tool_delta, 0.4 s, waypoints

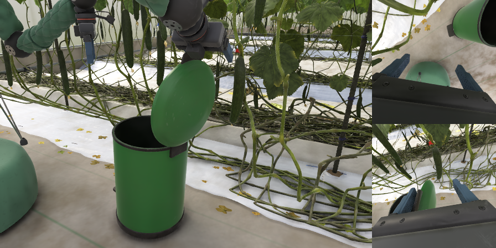R 64 96 716, 36 54 76, 90 1 -44, 86. L -351 143 1038, 0 100 0, 25 0 -97, 110. Camera 698, 0 37 93, 100 1 0

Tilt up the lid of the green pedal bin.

R499495500500500499499 L500500500500500500500
